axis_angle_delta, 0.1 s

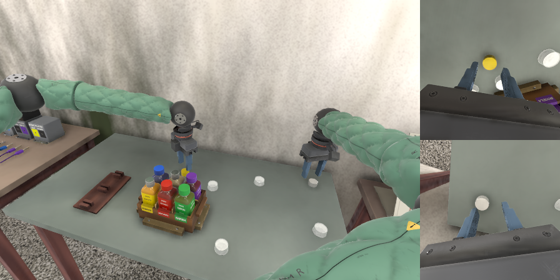R 845 -633 57, 0 1 -100, -50 86 1, 47. L 760 -168 52, 0 0 -100, -58 -81 0, 47. Camera 135 -451 556, 83 24 -50, 29 -96 2

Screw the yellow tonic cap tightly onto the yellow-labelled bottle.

right position: 1.0 -1.4 -0.4; rotation: -0.04 -0.05 1.00 4.3
left position: 0.0 0.1 0.0; rotation: -0.95 0.06 -0.31 0.1
